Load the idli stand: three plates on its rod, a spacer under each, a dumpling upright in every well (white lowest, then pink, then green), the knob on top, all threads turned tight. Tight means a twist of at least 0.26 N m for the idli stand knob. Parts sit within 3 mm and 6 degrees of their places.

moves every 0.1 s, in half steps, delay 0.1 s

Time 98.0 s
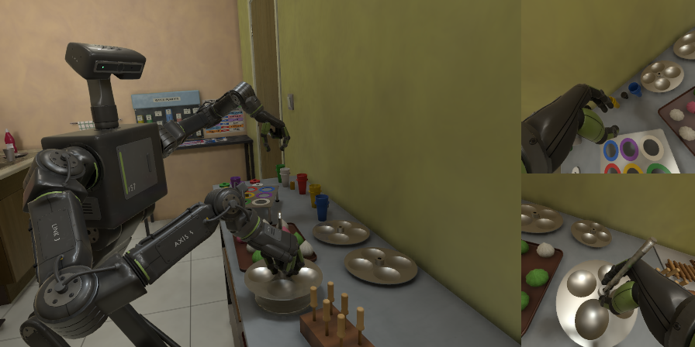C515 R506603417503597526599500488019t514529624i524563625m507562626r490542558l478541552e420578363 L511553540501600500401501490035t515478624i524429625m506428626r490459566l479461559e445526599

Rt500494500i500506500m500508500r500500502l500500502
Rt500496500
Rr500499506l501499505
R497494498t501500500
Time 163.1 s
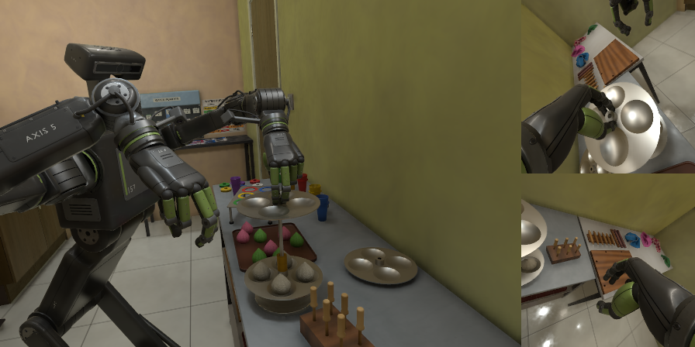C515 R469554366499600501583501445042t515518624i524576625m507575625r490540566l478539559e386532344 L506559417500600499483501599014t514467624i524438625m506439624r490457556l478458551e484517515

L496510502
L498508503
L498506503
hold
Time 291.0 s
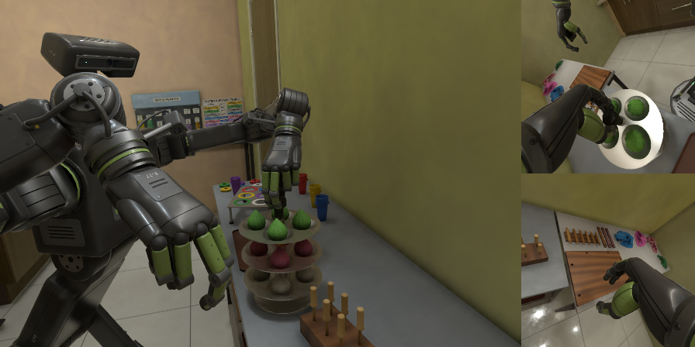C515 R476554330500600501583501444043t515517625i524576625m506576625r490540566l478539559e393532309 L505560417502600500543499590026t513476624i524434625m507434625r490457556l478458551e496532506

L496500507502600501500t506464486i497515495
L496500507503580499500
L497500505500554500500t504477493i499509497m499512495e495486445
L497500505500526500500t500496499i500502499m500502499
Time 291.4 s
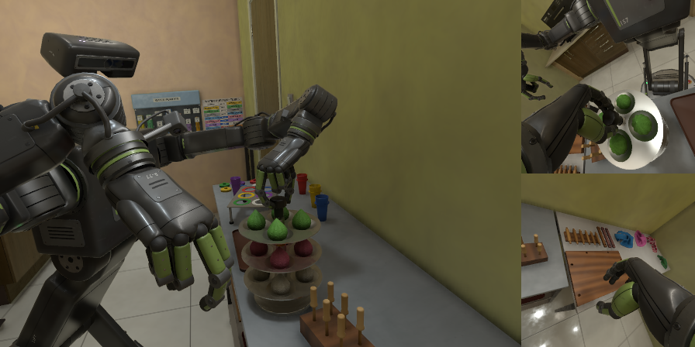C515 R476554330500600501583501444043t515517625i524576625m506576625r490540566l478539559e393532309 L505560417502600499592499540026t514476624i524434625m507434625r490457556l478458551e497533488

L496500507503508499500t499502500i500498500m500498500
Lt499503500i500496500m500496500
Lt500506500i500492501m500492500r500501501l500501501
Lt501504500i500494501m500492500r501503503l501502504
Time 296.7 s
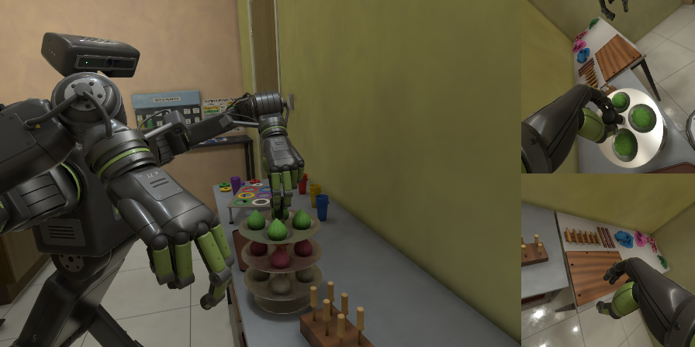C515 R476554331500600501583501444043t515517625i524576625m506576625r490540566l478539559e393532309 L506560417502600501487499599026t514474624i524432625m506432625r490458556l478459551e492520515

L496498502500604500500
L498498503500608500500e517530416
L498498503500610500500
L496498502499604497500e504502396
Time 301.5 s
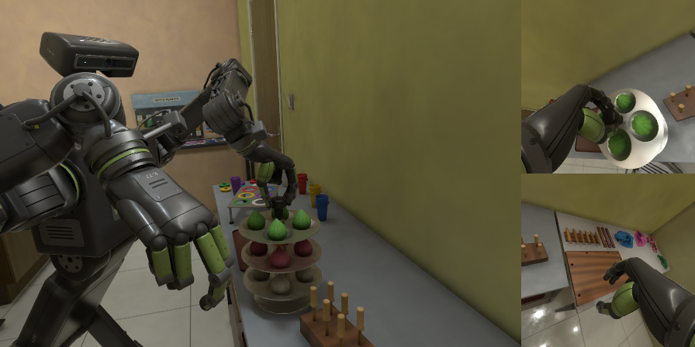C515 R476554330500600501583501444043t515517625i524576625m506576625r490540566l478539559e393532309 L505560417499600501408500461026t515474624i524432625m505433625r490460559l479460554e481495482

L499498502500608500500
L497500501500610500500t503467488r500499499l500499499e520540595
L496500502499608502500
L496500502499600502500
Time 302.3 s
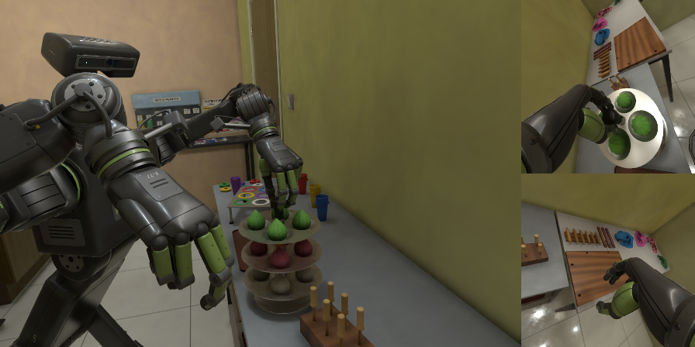C515 R476554330500600501583501444043t515517625i524576625m506576625r490540566l478539559e393532309 L505560417501600502457499590026t514474624i523432625m505433625r490458556l478458551e489512515

L499500502500590500500
L498500503500594500500
L497500501500602500500
L497500501500608500500
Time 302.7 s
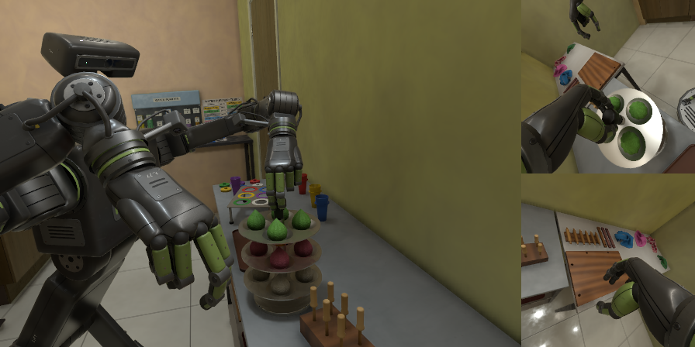C515 R476554330500600501583501444043t515517625i524576625m506576625r490540566l478539559e393532309 L505561417502600501522498598026t514474624i523432625m505433625r490458556l478458551e494525511

L496500502498610499500e512516401
L496500502498604499500
L497500501500584500500
L496500502501558498500t501477493i499511497m501510496r500499500
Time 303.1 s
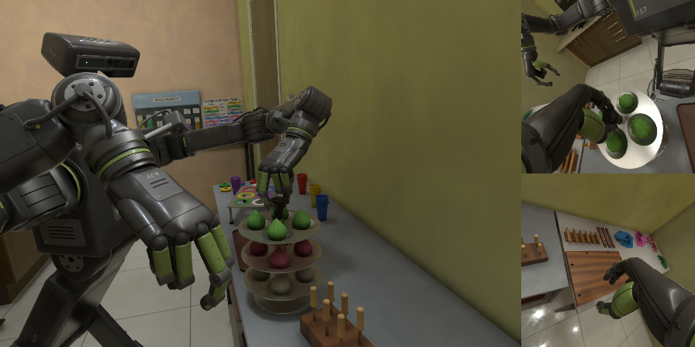C515 R476554330500600501583501444043t515517625i524576625m506576625r490540566l478539559e393532309 L505561417502600499584499554026t515474624i523433625m505433625r490458556l478458551e497530493

L496498502501530498500t500494499i500503499m500502499r500499500
L498498503t500501500i500498500m500498500r500501500
Lt500503500i500496500m499496500r500501500
Lt500506499i500493500m500494500r500501501l500500501
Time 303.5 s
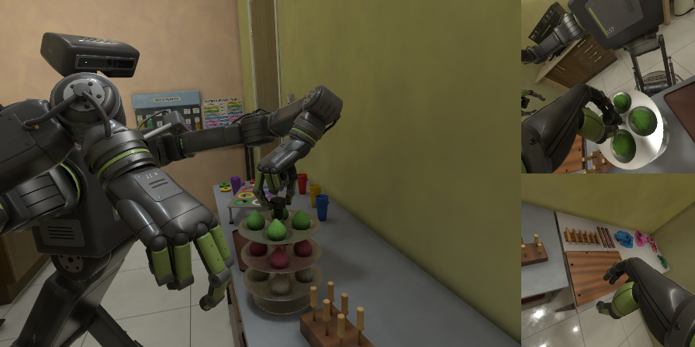C515 R476554330500600501583501444043t515517625i524576625m506576625r490540566l478539559e393532309 L505561417501600499596499528029t515477624i523432625m505432625r490458556l478458551e496530484

Lt500506500m500494500r500501504l500502504
Lt500503500i500498500m501497500l500501503
Lt500500501r500501507l501502505
L498498503501492498500l500500503
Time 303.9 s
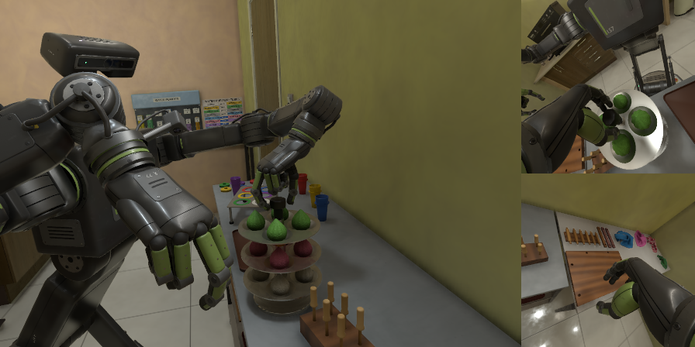C515 R476554330500600501583501444043t515517625i524576625m506576625r490540566l478539559e393532309 L505561417501600499596499529042t515482624i523425625m505426625r490459560l478460554e496530484

L498498503501472498500t500499500r500500504l500500503e503496525
L500498504500448500500r500500502l500500502
L500498504498420499500e503494578
L498500503498400499500t500499500r500500501
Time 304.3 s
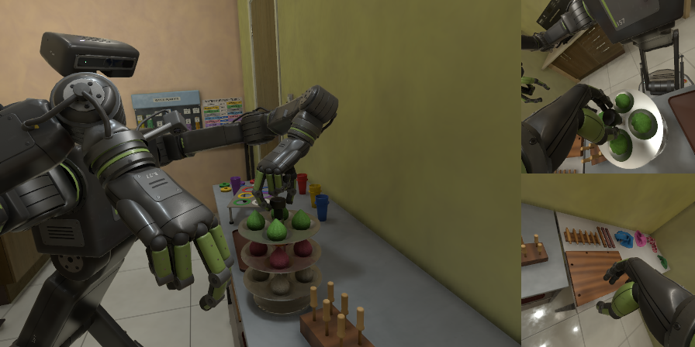C515 R476554330500600501583501444043t515517625i524576625m506576625r490540566l478539559e393532309 L505561417502600500588498547040t515481624i523426625m506426625r490460565l478460558e497530490

L498498503498392499500l501500501
L498496503497392501500e483470584
L497496501497398501500e477448563
L497496501499406502500l500501501
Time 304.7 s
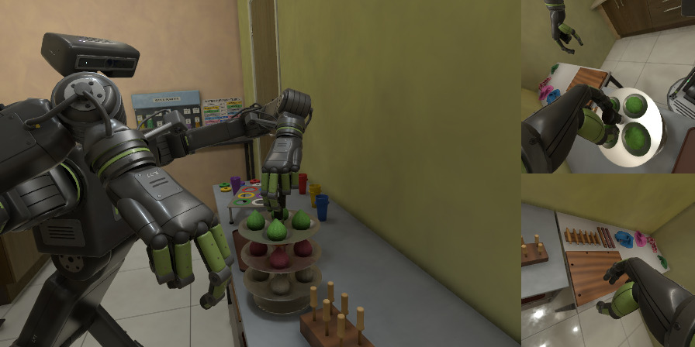C515 R476554331500600501583501445043t515517625i524576625m506576625r490540566l478539559e393532309 L506561417502600501530498595039t515480624i523426625m506426625r490460566l479460559e495526510

L497498501500410500500e473430521
L497498501498412499500
L498498503498412499500
L498498503499410502500
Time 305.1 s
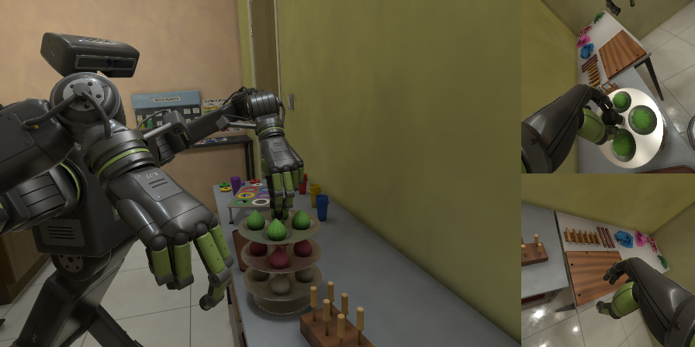C515 R476554330500600501583501444043t515517625i524576625m506576625r490540566l478539559e393532309 L505561417502600502464499593039t515480624i523426625m506426625r490460566l478461560e489512515

L499498502499406502500
L499498502500400500500e479440428
L499498502500394500500
L499496502500390500500
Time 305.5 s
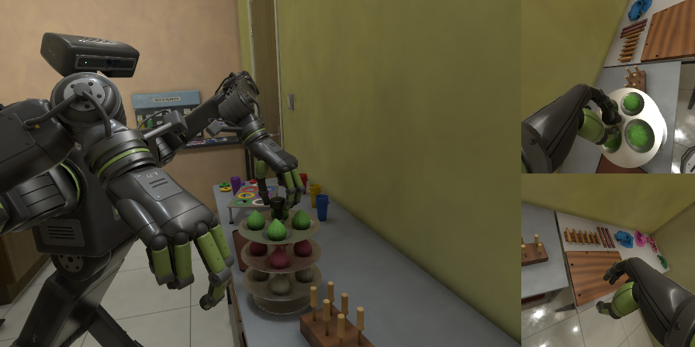C515 R476554330500600501583501444043t515517625i524576625m506576625r490540566l478539559e393532309 L505561417500600501413500549039t515480624i523426625m506426625r490460566l478461560e485499505

L499498502500390500500e477470394
L499498502500390500500
L498498503500392500500t500495500i500504500m500504500
L496498502502410501500e486508420
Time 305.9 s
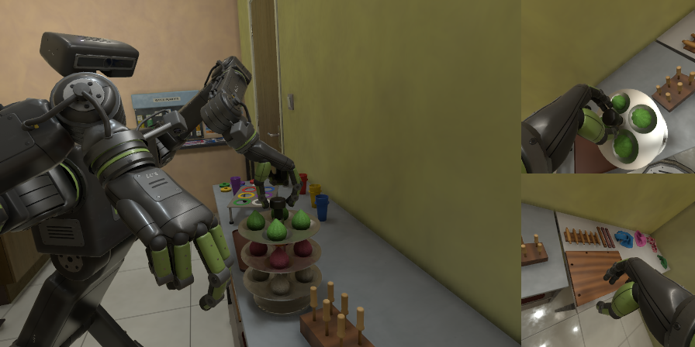C515 R476554330500600501583501444043t515517625i524576625m506576625r490540566l478539559e393532309 L505561416500600500404500471039t515480624i523426625m506426625r490460566l478461560e480492484

L496498502502434501500t500495500i500504500m500504500
L498498503500464500500t501500500i500504500m500504500e502516471
L498500503500488500500t501501500i500499500m500504500
Lt501495499i500501500m500501500
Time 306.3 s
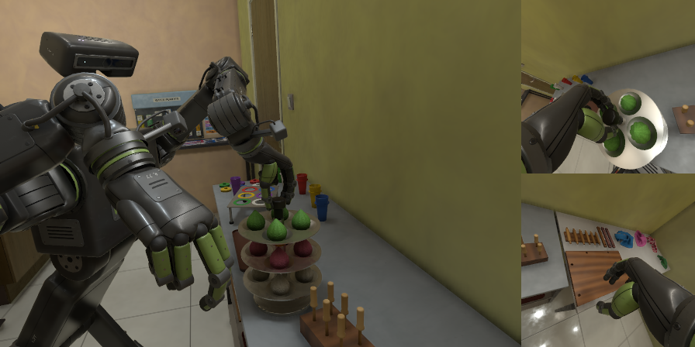C515 R476554330500600501583501444043t515517625i524576625m506576625r490540566l478539559e393532309 L505561416500600500431500428031t514477625i524430625m506430625r490460566l478461560e479495472

Lt502480495i499507498m500506498r500500498l501499498
Lt503472492i499512497m500510496r500500497
Lt503475492i499512497r500500497l501500497
L500498504500510500500t503476492i498513497m500511496r500500497l501500497
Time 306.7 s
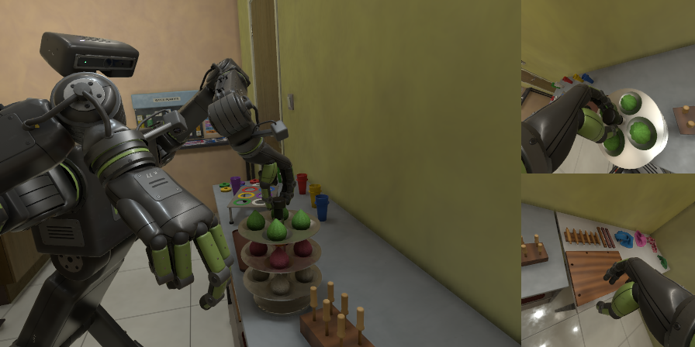C515 R476554330500600501583501444043t515517625i524576625m506576625r490540566l478539559e393532309 L505561416500600500431500427028t514474624i524431625m506432625r490460564l479460558e479495472

L501498503500530500500i498513497r500500497
L501498503498558499500t503473491i498515496m500513495r500500497l500500498
L501498503497586501500t503471490r500500497l500500498
L501498503499604502500t504469488i498516495m500514494l500500498e516500588
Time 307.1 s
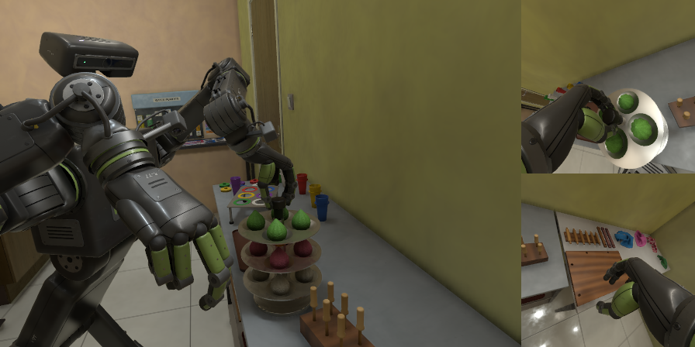C515 R476554330500600501583501444043t515517625i524576625m506576625r490540566l478539559e393532309 L505561416500600501417500445027t514474624i524431625m506432625r490460561l479460555e480494477

L499500502500608500500t504467487i498516495m499514494r500499497l500499498
L497498501498608499500t504466487i498517495m499515494l500499498
L497498501500610500500l500499498e521538598
L497498501500608500500r500499499
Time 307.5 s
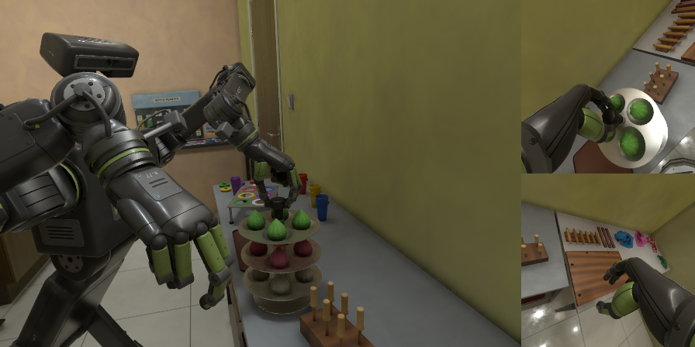C515 R476554331500600501583501444043t515517625i524576625m506576625r490540566l478539559e393532309 L505561417500600501402500520026t514474624i524432625m506432625r490460558l478460553e484497497

L497498501500600500500
L497498501498592499500e516554553
L497498501498590499500r499499499l500499499
L496498500500590500500
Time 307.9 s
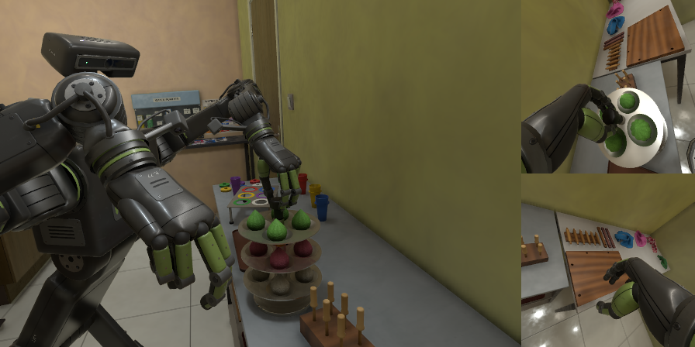C515 R476554331500600501583501444043t515517625i524576625m506576625r490540566l478539559e393532309 L505561417501600501441500581026t514474624i524432625m506432625r490459557l478459551e488508513

L496498502500588500500
L496498502500590500500
L498498503500594500500
L496498502500602500500
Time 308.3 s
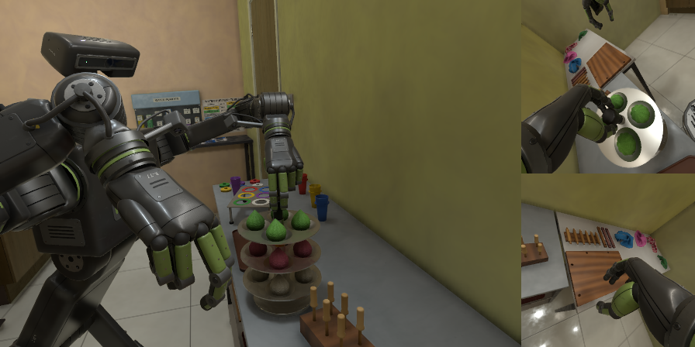C515 R476554330500600501583501444043t515517625i524576625m506576625r490540566l478539559e392532309 L505561417502600501503499600026t514473624i524432625m506432625r490458556l478458551e493521514

L496498502498606499500e518536422
L496500502498610499500
L496498502500606500500e503506398
L496498502501586498500
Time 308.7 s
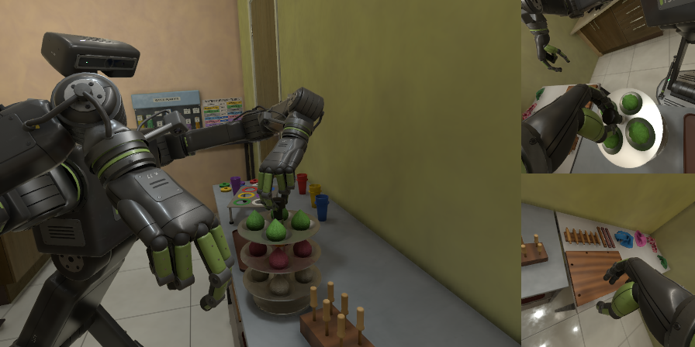C515 R476554330500600501583501444043t515517625i524576625m506576625r490540566l478539559e392532309 L505561417502600500572499570026t514474624i524432625m506432625r490458556l478458551e497530498

L495498504501560498500t504476492i498512497m500511496r500499500
L497498505501532498500t501493498i499504499m500503499r500499500
Lt500501500i500499500m500499500r500501500
L499498506501502498500t499503500i500497500m500496500r500501500
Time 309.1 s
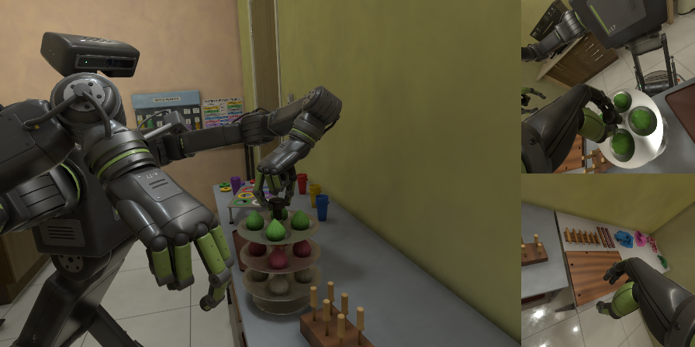C515 R476554330500600501583501444043t515517625i524576625m506576625r490540566l478539559e393532309 L505561416501600499595499530027t514474624i524431625m506432625r490457556l478458551e496530485

Lt500505500i500495500m500494500l500500501
Lt501506500i500494500m500493500r500501502l500501501
L499500502t501504500i500498500m500496500r500501506l501502505
Lt501501500m501500500r500501505l501503505
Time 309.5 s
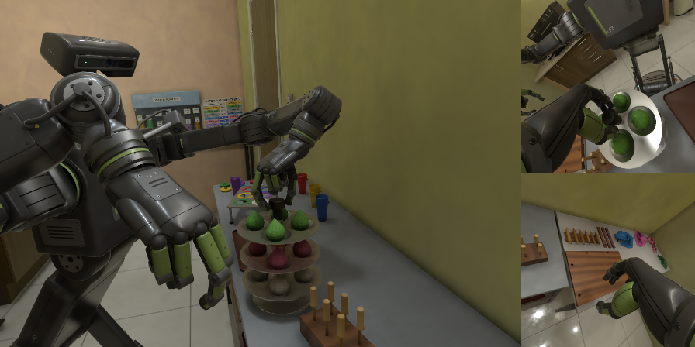C515 R476554330500600501583501444043t515517625i524576625m506576625r490540566l478539559e393532309 L505561417501600499596499529038t514480624i524426625m506426625r490459557l478458551e496529484

L499498502500494500500l501501505
L498498503500474500500r500500502l500500504
L498498503498450499500r500500502
L500498504498422499500r500500502e503494578
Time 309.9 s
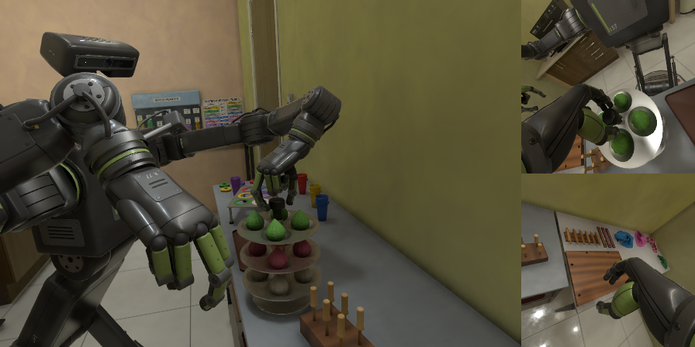C515 R476554330500600501583501444043t515517625i524576625m506576625r490540566l478539559e393532309 L505561417502600500593499536040t515481624i524426625m507426625r490460562l478461557e496530486

L500498504500402500500r500500502l501500501
L498496503500392500500r500500502
L496496502498392499500r500500502e483468584
L496496500498398499500e477446563
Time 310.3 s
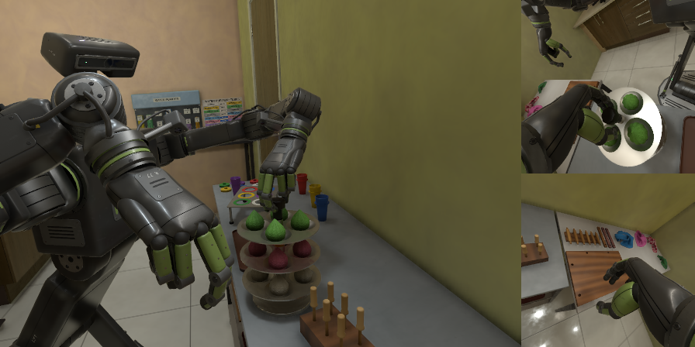C515 R476554331500600501583501445043t515517625i524576625m506576625r490540566l478539559e393532309 L505561417502600501550498586040t515481624i524426625m507426625r490460565l479461559e496528505

L497498501497406501500e472434544
L497498501497410501500
L498498503499410502500
L498496503500410500500
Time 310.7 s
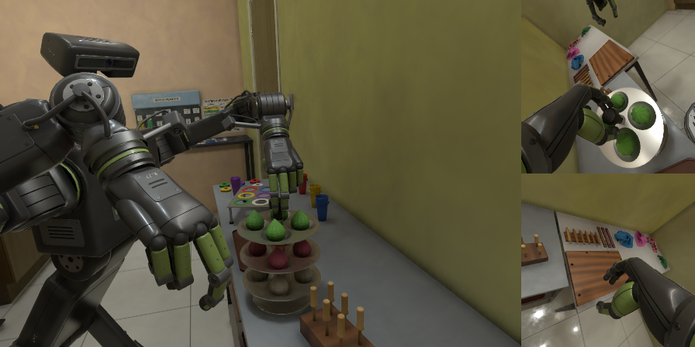C515 R476554330500600501583501444043t515517625i524576625m506576625r490540566l478539559e393532309 L505561416502600501481499598040t515481624i524426625m507426625r490460566l479461559e490515515

L499498502500410500500
L497498501500408500500e480438449
L499498502500402500500
L499496502498394499500e477446412
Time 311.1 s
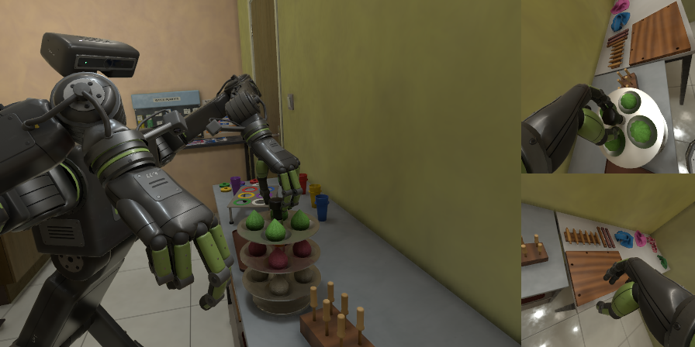C515 R476554330500600501583501444043t515517625i524576625m506576625r490540566l478539559e393532309 L505561417501600502425499566040t515481624i524426625m507426625r490460566l479461559e485501509

L499498502498390499500
L499498502500390500500e474470394
L499498502500390500500
L498498503500390500500t500497500i500504500m500503500
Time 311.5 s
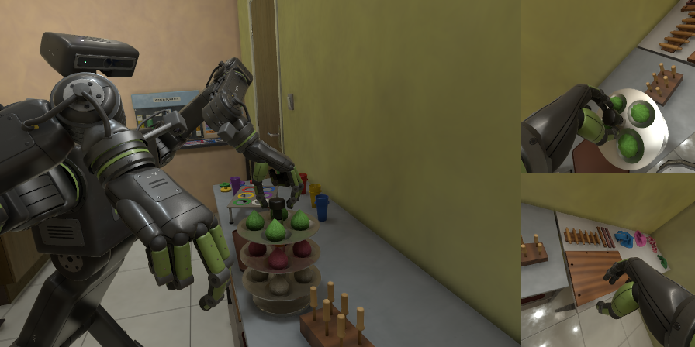C515 R476554330500600501583501444043t515517625i524576625m506576625r490540566l478539559e393532309 L505561416500600500400500493040t515481624i524426625m507426625r490460566l479461559e481492489

L496498502501408503500t500495500i500505500m500504500
L496498502501432503500i500505500m500504500e504524446
L498498503500460500500t500496500i500505500m500504500
Lt500501500i499505500m500504500
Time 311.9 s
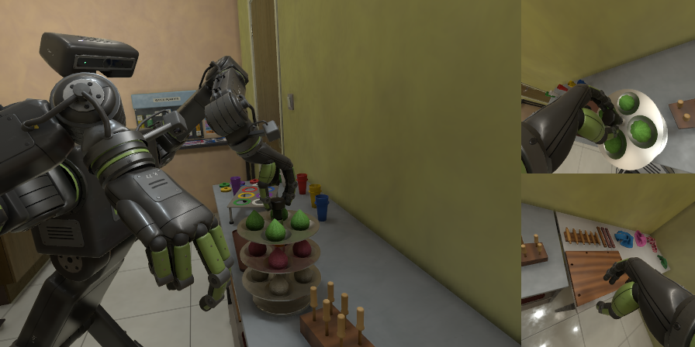C515 R476554330500600501583501444043t515517625i524576625m506576625r490540566l478539559e393532309 L505561416499600500427500432032t515477624i524431625m507430625r490460566l479461559e479494473

Li499500500m500504500
Lt501495499i499502499m500501499
L496500502500502500500t502480496i499509498m499506498r500500498l500500498
L496500502500518500500t503468490i498515495m499512495r500500497
